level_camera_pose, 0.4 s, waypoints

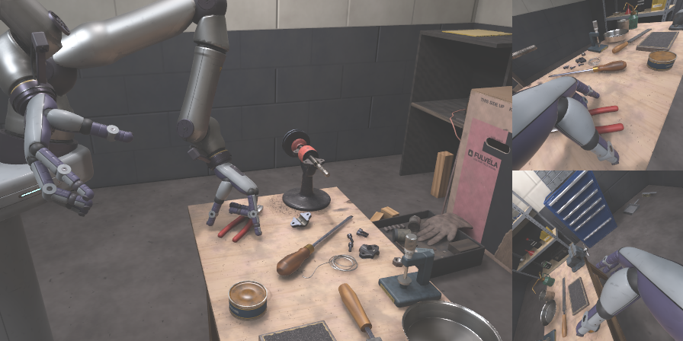R -224 246 575, 89 45 -5, -25 39 -89, 106, tips 16 -12 136, 28 115 137, 5 116 138, -18 116 134. L -53 538 885, -13 93 -35, -96 -3 27, 70, tips 17 11 136, 28 -114 138, 6 -36 99, -11 -31 88. Camera 558, 0 41 91, 100 1 0
R444562394589545495475539411106t500500500i500500500m500500500r500500500 L487635471487593465404497527070t500500500i500500500m500500500r500500500

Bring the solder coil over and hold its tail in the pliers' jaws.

L489623470487593465405498530044t500481499i498516500r500500499
